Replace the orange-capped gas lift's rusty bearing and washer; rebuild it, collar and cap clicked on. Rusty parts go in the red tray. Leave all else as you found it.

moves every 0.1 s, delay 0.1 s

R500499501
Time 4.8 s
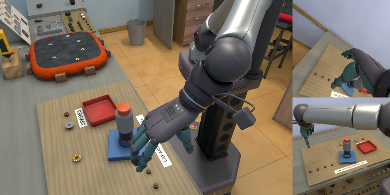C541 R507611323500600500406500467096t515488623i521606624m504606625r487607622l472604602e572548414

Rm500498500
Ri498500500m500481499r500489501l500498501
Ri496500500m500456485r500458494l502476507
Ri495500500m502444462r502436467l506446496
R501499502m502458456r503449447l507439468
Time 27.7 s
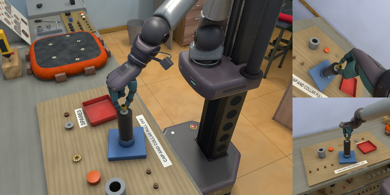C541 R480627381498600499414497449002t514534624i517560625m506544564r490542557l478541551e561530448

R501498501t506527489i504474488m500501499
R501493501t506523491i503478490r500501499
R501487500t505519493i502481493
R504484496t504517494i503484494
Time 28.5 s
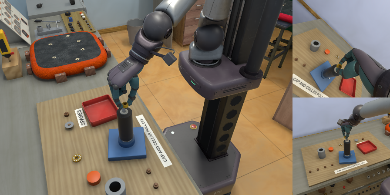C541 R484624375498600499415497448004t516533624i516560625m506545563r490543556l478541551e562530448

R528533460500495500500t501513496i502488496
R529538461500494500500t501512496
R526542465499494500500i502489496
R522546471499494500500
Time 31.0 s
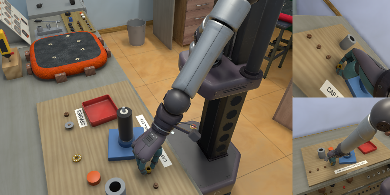C541 R499669354498600498423497437009t516531624i516564626m506545563r490543556l478541551e562550411

Rt499492500i499506500m500499504r500499504l500499503
Rt499495500m500498508r500498507l501498506
Rm500499507r500499504l500499503
Rm500500506r500501503l500500503
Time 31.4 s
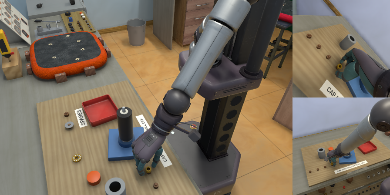C541 R499669354498600498423497437018t515523624i515570626m507543570r490541562l478540556e562550411

Rr500500502l500500502
R501495501m500501502r500500502
R501487501
R501484501r500500501l501500501
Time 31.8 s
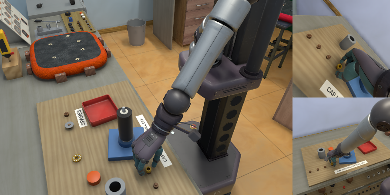C541 R499668354498600498423497437019t515523624i515570626m507544574r490541564l478540558e562549412

Rr500499501
hold
R500498501r500499501l500499501
hold
hold
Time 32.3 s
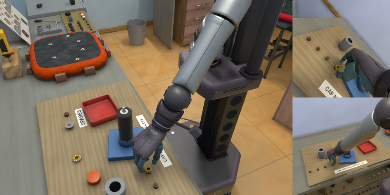C541 R499665354498600498423497437019t515523624i515570626m507544574r490540566l479539560e562548414

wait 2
Rt500497501i501505501m499500504
Rt500486502i500517502m499504521
Rt500474501i506528501m498525543
Rt500470498i505526498m499549545
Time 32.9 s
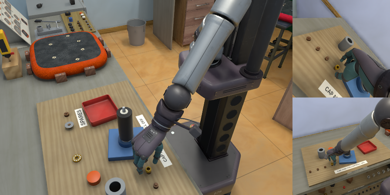C541 R499665354498600498423497437042t515510626i516588628m505548597r490540566l478539560e562548414

Rt500478496i506518496m500557528
Rt500489497i505509497m502539509
Rm502519500
Rt500498500
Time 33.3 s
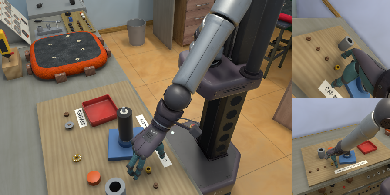C541 R499665354498600498423497437096t515489623i523601626m506604626r490540566l478539560e562548414

hold
Rm500501500
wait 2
R500498501t500503501i500501500m500499500
R500490502t500517502i500491500m500488500
R499480503500501500500t500516501
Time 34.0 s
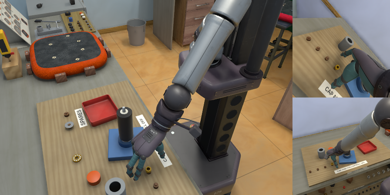C541 R499665354498600498423497437094t515492624i524600626m506603625r490540566l478539560e562547414

R497464506500502500500t500512500i500491499m500488500
R494452512500504500500t500507499i500491499m500489500
R488443520500505500500t500503500i500498500m500496500
R483442528500506500500t500504500i500496500m500496500
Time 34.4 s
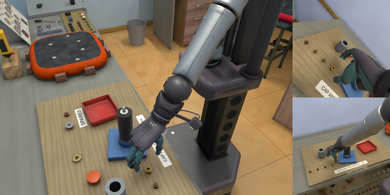C541 R497653356498600498421497439067t515506624i523588625m506589625r490540566l478539560e564541424

R477444534500506500500t500505500m500499500
R474448538500506500500t500509500i500495500m500497500r500500498l500501498
R473451541500506500500t500502500i500499500m500498500r500501500l501500500
R473453541500506500500t500497500m500498500r500500501
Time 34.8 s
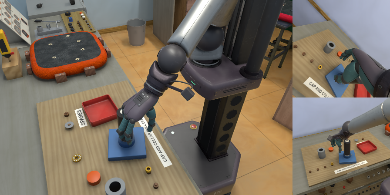C541 R490635367498600498417497445058t515513624i523585625m506587625r490540565l478539559e563533439

R476459537500505500500r500500501
R479467531
R486484522
R491497514
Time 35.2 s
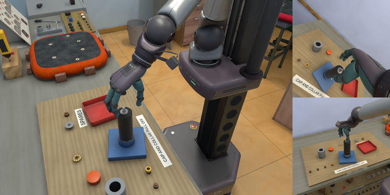C541 R482622378498600498414497449062t515508624i524585625m506586625r490540566l479539560e561529451

R496504507
hold
R500501502
hold
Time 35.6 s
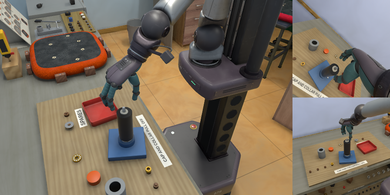C541 R480622381498600498414497449062t515508624i524585625m506586625r490540566l479539560e561529451

hold
hold
R500506501
R501514501
R501525501
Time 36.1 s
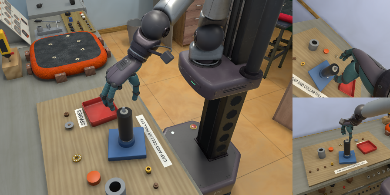C541 R480623381498600498414497449062t515508624i524585625m506586625r490540566l479539560e561530450

R501530501
R500529501
R500523501t500505500i500495500m500495500
R500514501
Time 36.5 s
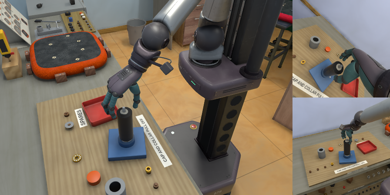C541 R480633381498600498414497449062t515508624i524585625m506585625r490540566l479539560e559531444

Rt500505500i500495500m500495500
Rt500504500i500495500m500495500
Rt500504500i500495500m500495500
Rt500504500i500495500m500495500
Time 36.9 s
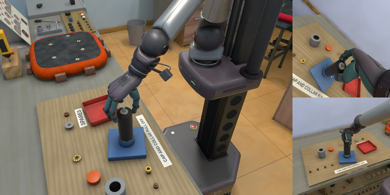C541 R480636381498600498414497449049t515514624i523579625m506579625r490540566l479539560e559532443

Rt500504500i500495500m500495500
Rt500499500i500495500m500495500
Rt500501500i500499500m500499500
Rt501510498i500497499m500496498r500500499l500501499
Rt501520496i499493498m500493497r500500497l500500497
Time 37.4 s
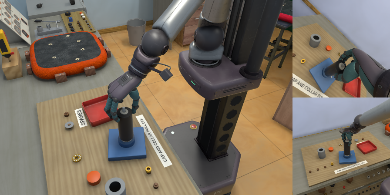C541 R480636381498600498414497449043t515516624i524574625m506574625r490540565l479539559e559532443

Rt502525495i499490498m500489497
Rt501522496i499489498m500489497r500500497l501500497
R501495501t501523495i499488498m500488497r500500497l501501497
R501489501
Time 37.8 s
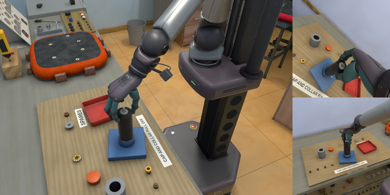C541 R480636381498600498414497449041t515518624i524574625m507574625r490540562l479539556e559532443

R500478501r500500497l500500498
R500466502t502523495r500500497l500500498
R500460502
R501462501
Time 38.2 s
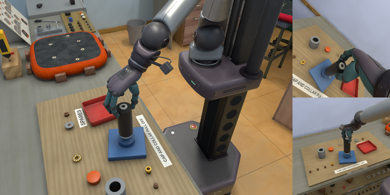C541 R480627381498600498414497449041t515518624i524573625m507574625r490540559l479540553e560530449

R501467501r500501498l500501498
R500472501
R500475501
R500477501r499501499l500501499
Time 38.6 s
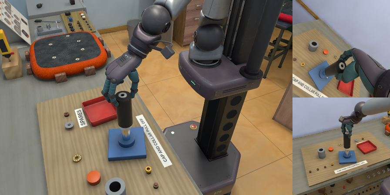C541 R480617381498600498414497449041t515518624i524573625m507574625r491541557l479541551e561529455

R501482501
R501489502
Rr500502499
hold
